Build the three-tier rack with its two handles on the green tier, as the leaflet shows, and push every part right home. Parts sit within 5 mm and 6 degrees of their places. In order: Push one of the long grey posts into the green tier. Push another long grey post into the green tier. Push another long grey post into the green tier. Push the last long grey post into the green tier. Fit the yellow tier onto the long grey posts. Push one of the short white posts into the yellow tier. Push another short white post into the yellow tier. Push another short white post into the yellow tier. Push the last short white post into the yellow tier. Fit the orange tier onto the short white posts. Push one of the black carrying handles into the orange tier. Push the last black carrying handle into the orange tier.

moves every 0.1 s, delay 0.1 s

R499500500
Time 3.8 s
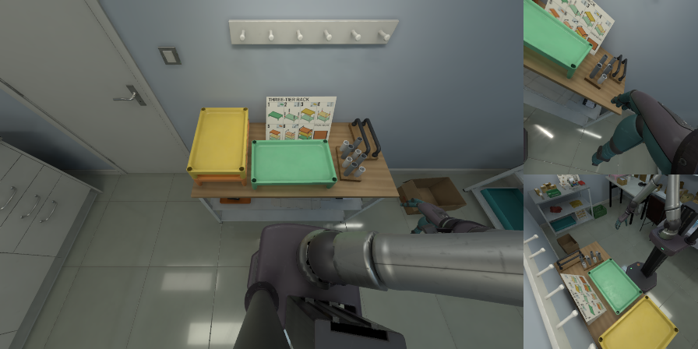C561 R639670296500600500514500599096t515488623i521606624m504606625r487607622l472604602e592546251

B505501504
B518505513
B534510525
B546514535
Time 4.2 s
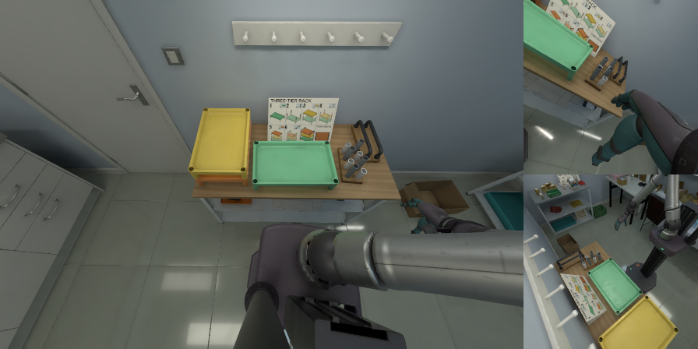C560 R639670297500600501514499599096t515488623i521606624m504606625r487607622l472604602e592546253

B550515538
R499499501 B546513534
B533510525
B515505512
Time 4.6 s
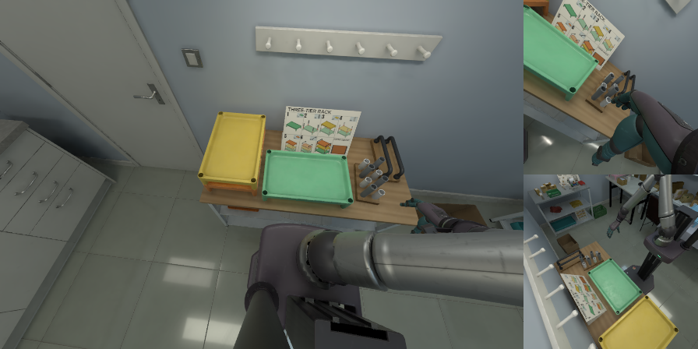C561 R639670295500600499514501599096t515488623i521606624m504606625r487607622l472604602e592546249

hold
hold
hold
hold
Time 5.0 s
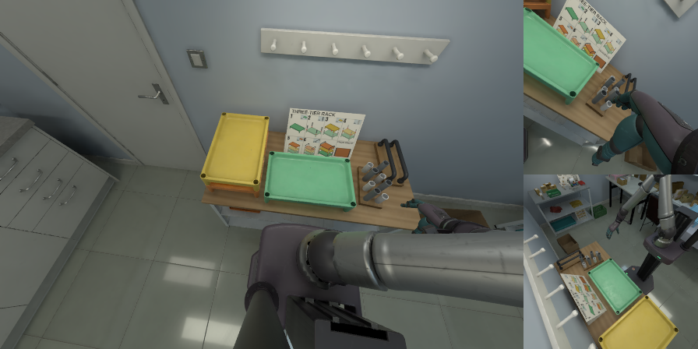C561 R639670296500600500514500599096t515488623i521606624m504606625r487607622l472604602e592546251

hold
hold
hold
hold
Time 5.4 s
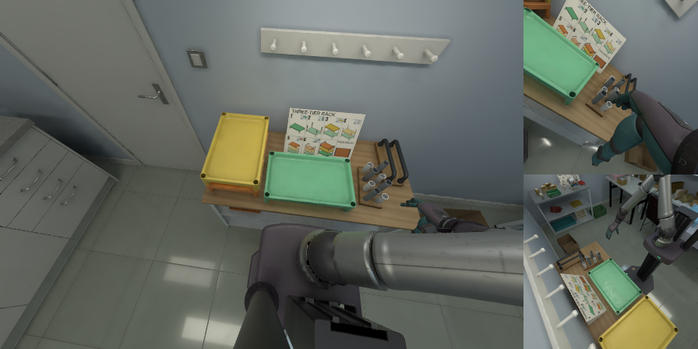C561 R639670296500600500514500599096t515488623i521606624m504606625r487607622l472604602e592546251

hold
Ri501500500r500494501l500499500
Ri502500500m501500500r500467498l502482507
Rm502500500r502438474l505451500
Ri502500500m502500500r502444453l507437475
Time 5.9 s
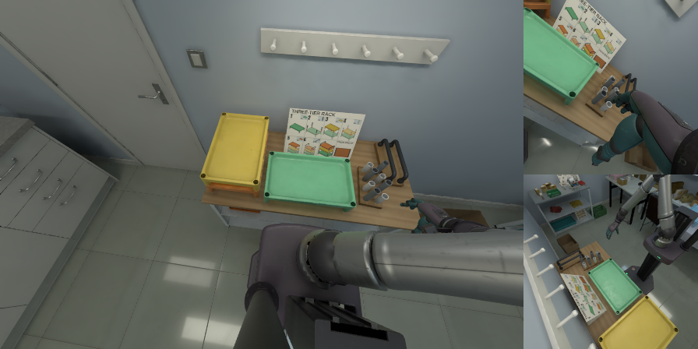C561 R639670296500600500514500599096t515488623i523605624m505606625r487571618l474584609e592546251

Rr503468451l505455452
Rr502492471l503482461
Rr500499490l500500480
Rl501500496
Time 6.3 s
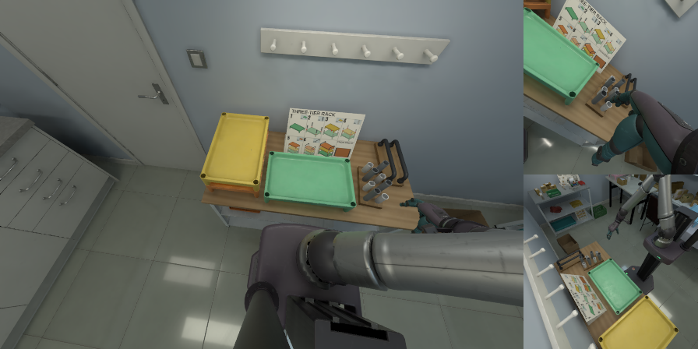C561 R639670296500600500514500599096t515488623i524605624m506606625r490539570l478538563e592546251

R500502506t500510501i500486501m500489500r500501496l501501496
R502508518500499500500t500512501i500485501m500488500
R504516534500496500500t500513501i500487500m500488500l500501498
R506523549500492500500t500511500i500496500m500490500
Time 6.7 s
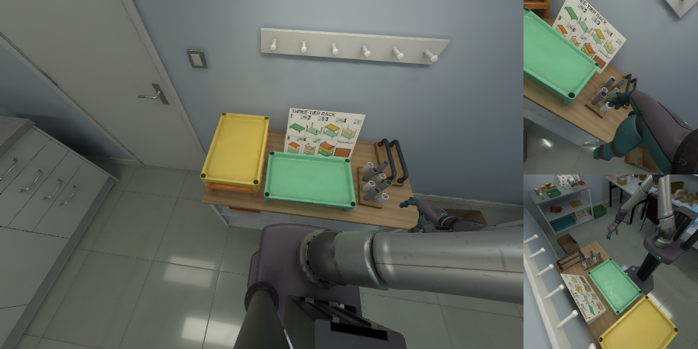C561 R640672300500600500513500599079t515499624i524591625m506595625r490540566l479539560e595547253

R507528559500488500500t500506500i500497500m500495500e535529527
R507530565500486500500t500504500m500495500e536534533
R508531566500485499500t500508500i500495500m500497500r500500499l500500499e534537537
R507531566500485499500t500501500i500499500m500498500r499500500l501500500e529538542
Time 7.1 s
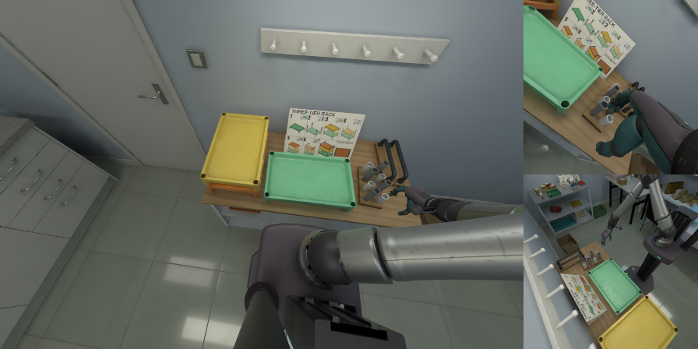C561 R643682320499600500498500600066t515507624i524587625m506588625r490540566l479539559e607558263

R506531559501488499500r499500500l500500501
R504532547501492499500r500500501l500500501
R503531531r501500500
R502528517
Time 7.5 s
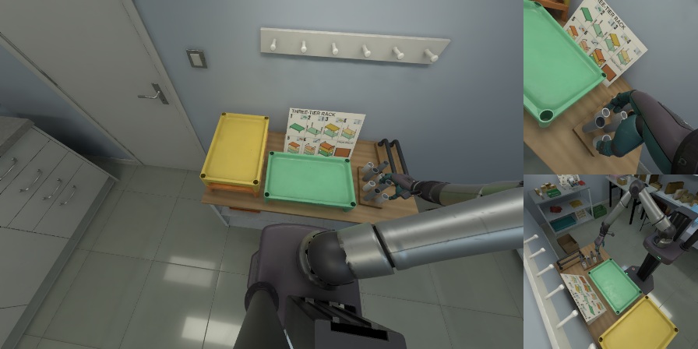C561 R645692337500600500487500599066t515507624i524587625m506587625r490540567l478539560e614570275

R500521507
R500512502500500500500
hold
R499501499
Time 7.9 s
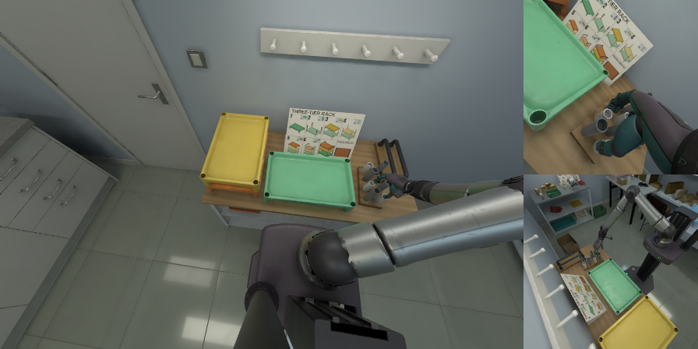C561 R645698340500600500487500599066t515507624i524587625m506587625r491540566l479539560e616575277

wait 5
R499498499
R498498498
hold
hold
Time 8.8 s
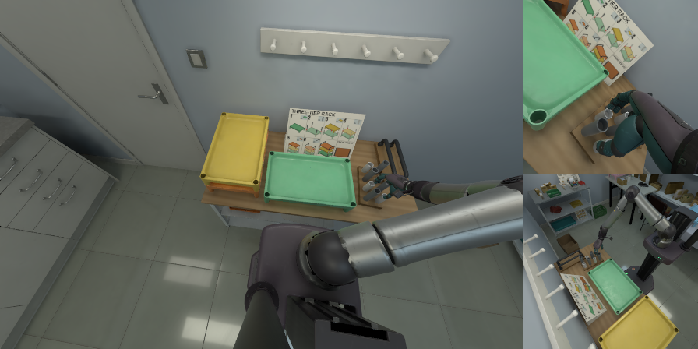C561 R645698339500600500487500599066t515507624i524587625m506587625r491540566l479539560e616574277

hold
R502498512
R505499526e500508517
R509499544
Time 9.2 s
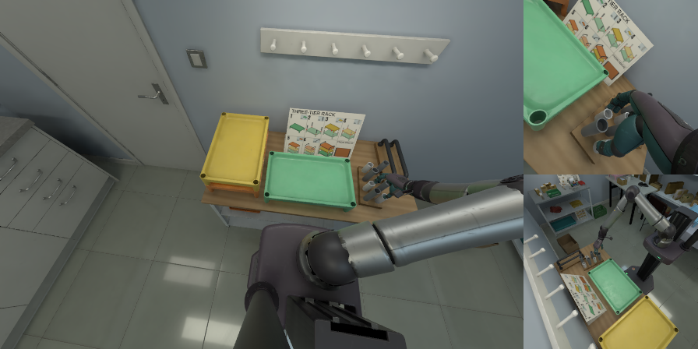C561 R646698343500600500487500599066t515506624i524587625m506587625r491540566l479539560e616575279

R511500554
R512499559
R512499556e494522541
R509498545
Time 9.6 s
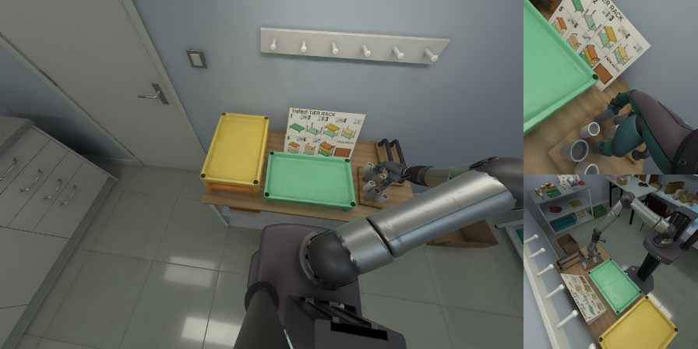C561 R650698360499600500487500599066t515506624i524587625m506587625r491540566l479539560e615581293

R507499532
R503498517
R501499507
R499499502
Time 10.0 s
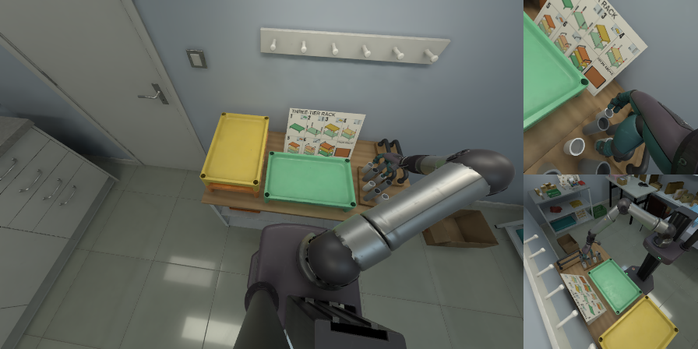C561 R652698369500600500487500599066t515506624i524587625m506587625r491540566l479539560e613585298

hold
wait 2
R500508502t500505500i500495500m500495500
R501518505
R501529506t500505500i500495500m500495500
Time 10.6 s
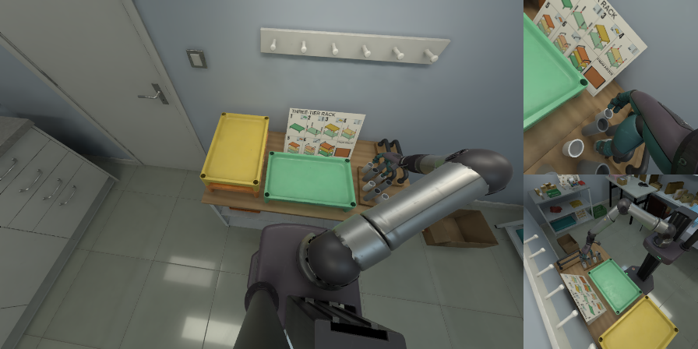C561 R653699370500600500487500599062t515508624i524585625m506585625r491540566l479539560e614587299

R500532505t500505500i500495500m500495500
R499530502t500504500i500495500m500495500e507526502
R499524500t500504500i500495500m500495500
R499515499t500504500i500495500m500495500
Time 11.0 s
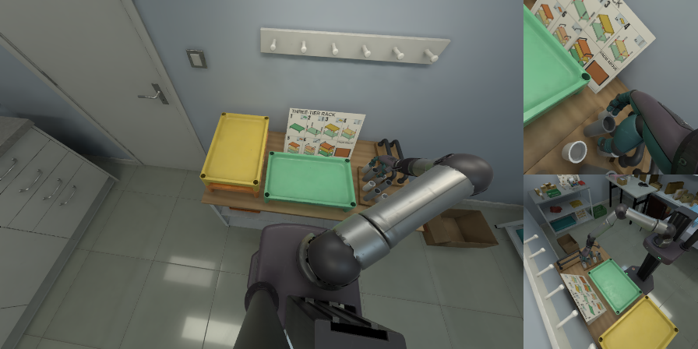C561 R653710371500600500487500599050t515514624i524578625m506579625r491540566l479539560e616596301

Rt500504500i500495500m500495500
R499501499t500504500i500495500m500495500
Rt500504500i500495500m500495500
Rt500504500i500495500m500495500
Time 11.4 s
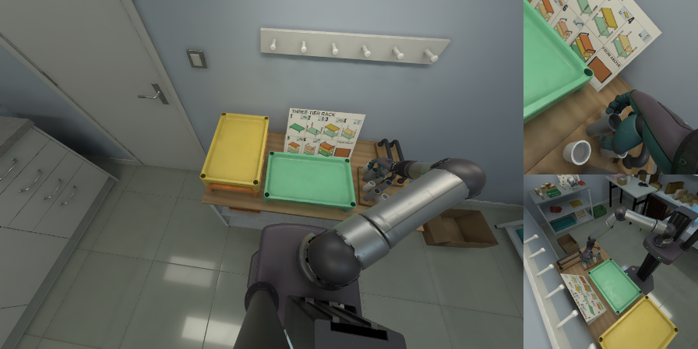C561 R653713371500600500487500599039t515518624i524572625m506573625r491540566l479539560e616598301

Rt500504500i500495500m500495500
Rt500504500i500495500m500495500
Rt500504500i500494500m500495500
Rt500505500i500494500m500495500
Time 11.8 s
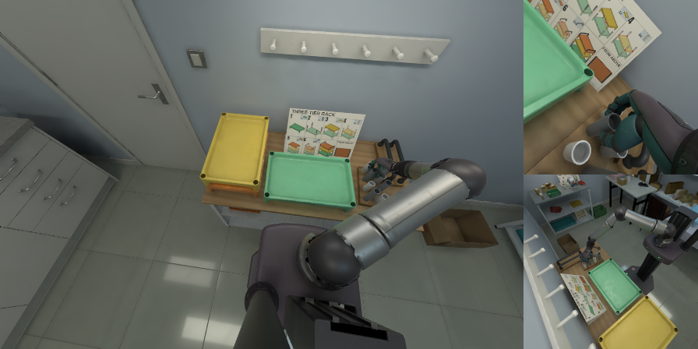C561 R653713371500600500487500599029t515523624i524567626m506567626r491540566l479539560e616598301

R499497499t500502500i500499500m500499500
R498485499t500509498i499497498m500497498r499500499l500500499
R497471499t501515496i499494498m500495497r500500497l500500497
R492455498t501518495i499492497m500492496l501500497
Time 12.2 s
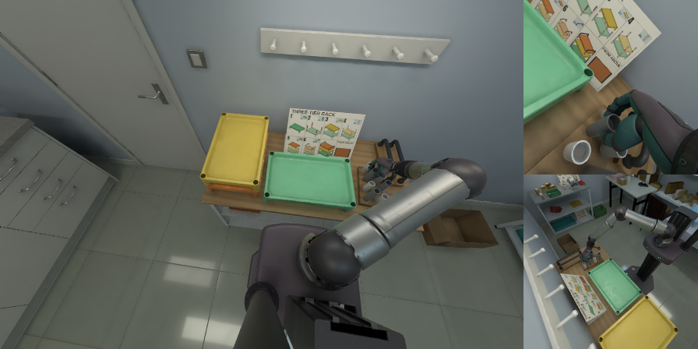C561 R653711371500600500487500599027t515524625i524565625m506565625r490540566l479539559e616595301

R485448496500499500500m500492497r500500497e487454492
R472446494500498500500t502517496i498490497m500491497r500500497l501501497e483448488
R460448491500496500500e480446485
R448455489500495500500r500500497e477447484
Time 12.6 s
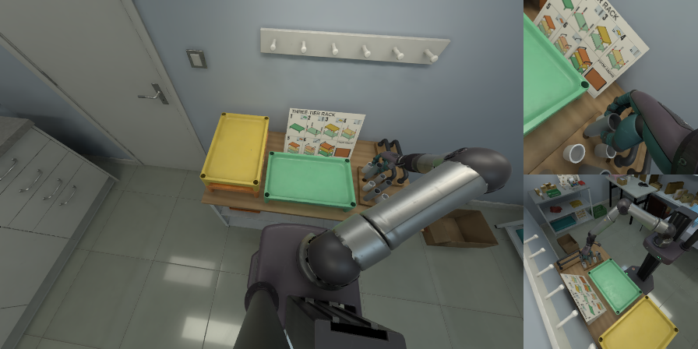C561 R647694370500600500485500599025t515525624i524565625m506565625r490540562l479540556e611578297

R440462487500493500500r500500497l500500498e477452484
R434473486500491500500e479460484
R431482485500489501500r500501497l500500498e481467486
R429489485500488501500e484474487
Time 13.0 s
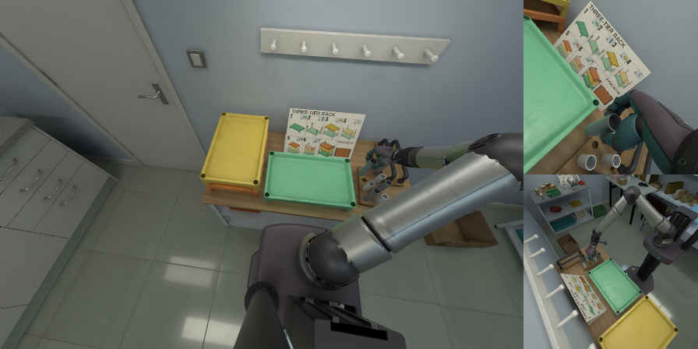C561 R628682366501600500478500597025t515525624i524565625m506565625r491540559l479540553e604563292

R429493484500487501500e486479489
R428495485500487500500i499491498r499501499l500501499e488482489
R429496484500487500500e489485491
R428496485500488500500e490487492
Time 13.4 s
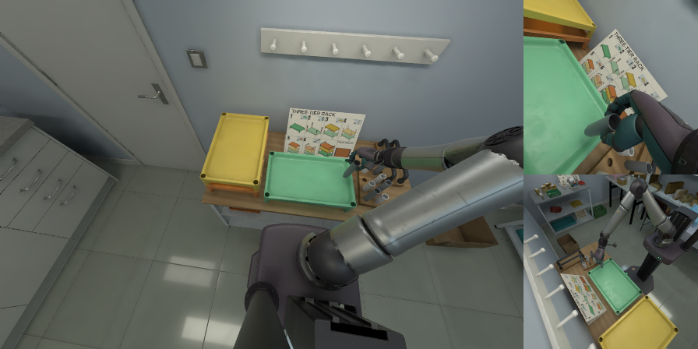C561 R605680362500600500464500593025t515525624i524565625m506565625r490541557l479541552e599557288

R429496484499488500500r500501499l500501499e491489494
R429495484499487500500e491490496
R429495484500487500500e492492498
R428495485500487501500e493495501
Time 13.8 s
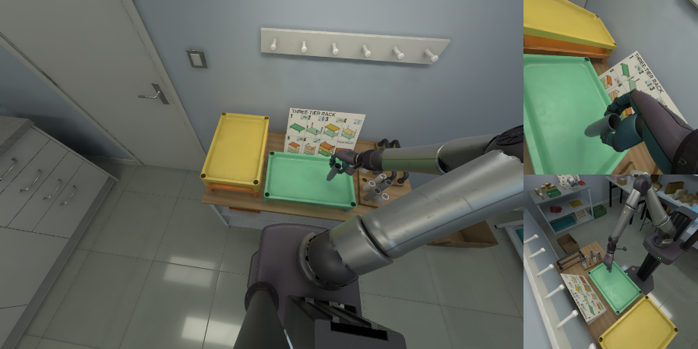C561 R581679357501600500451501587025t515525624i524565626m506565625r490542556l478542551e596553286

R428496484500487501500
R429496484500487501500
R429496484500488500500
R429496484500488500500
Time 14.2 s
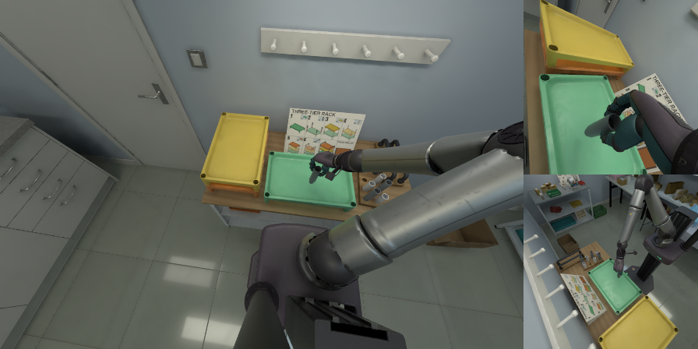C561 R558678352500600500438500579025t515525624i524564626m506565625r490542556l478542551e595552288

R429496484500488500500
R429496484500490501500
R430496484500491501500
R430496484500493501500e502520531
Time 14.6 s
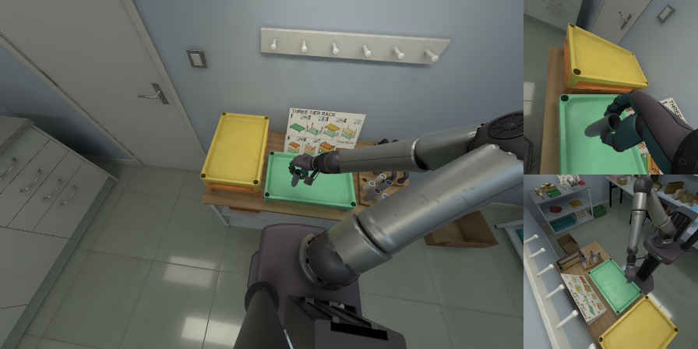C561 R534676347500600500429500570025t515525624i524564626m506565625r490542556l478542551e595555294

R432497485500495500500e498523537
R440502487501497500500e500531541
R452510489e504540541
R470517493e508543535
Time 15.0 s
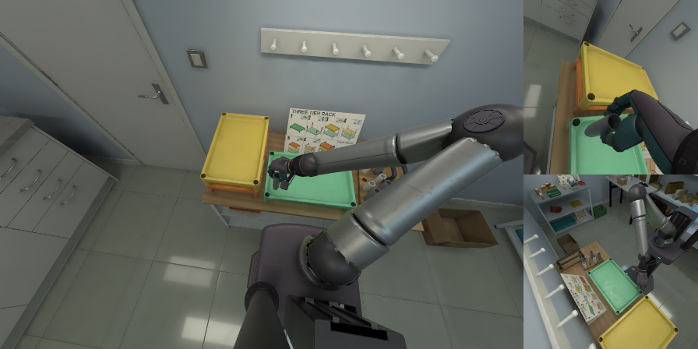C561 R513677343501600500425501566025t515525624i524564626m506565625r490542556l478542551e595564307

R485520496e510540526
R494515498e507527516
Re505514507
hold
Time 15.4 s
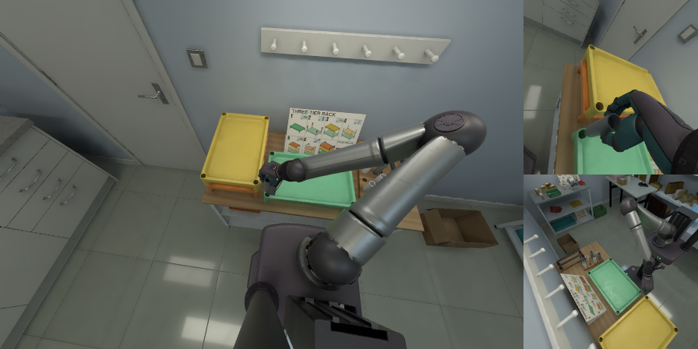C561 R507682342500600500425500566025t515525624i524564626m506565625r490542556l478542551e597575314

hold
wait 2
R501499499
R502500499
hold
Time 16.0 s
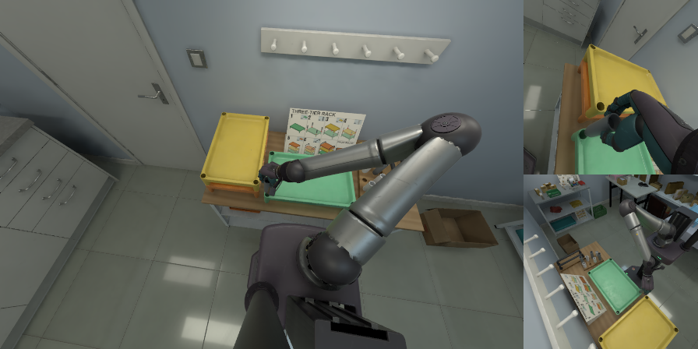C561 R507682342500600500425500566025t515525624i524564626m506565625r490542556l478542551e597575314

hold
hold
hold
Rt503517495i498490497r500501500l501499501
hold
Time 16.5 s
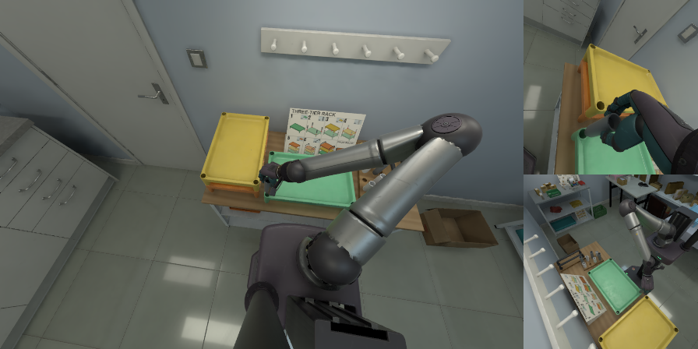C561 R507683342500600500425500566025t515525624i524564626m506565625r490542556l478542551e597575314

hold
Rl501499501
hold
Rt501517496l501499501
hold
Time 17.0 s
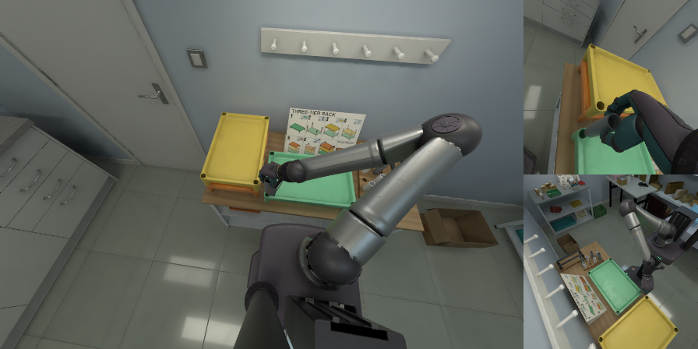C561 R507683342500600500425500566025t516525624i524565626m506565625r490543556l479540552e597575314

hold
hold
R501501498499499501500
R501503497
R502505496499500501500
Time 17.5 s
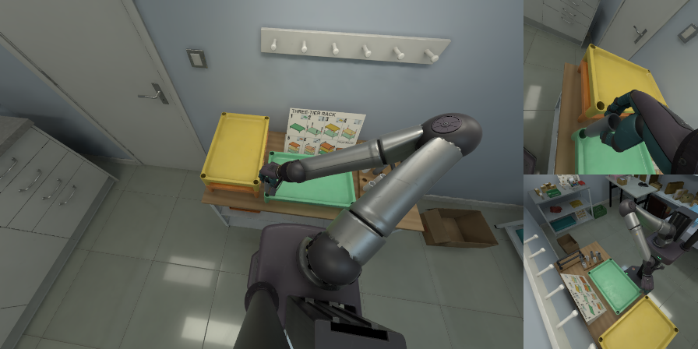C561 R507683342500600500425500566025t516524624i524564625m506565625r490543556l479540552e598575313

R501505496499500501500
hold
R501502498
R500505499
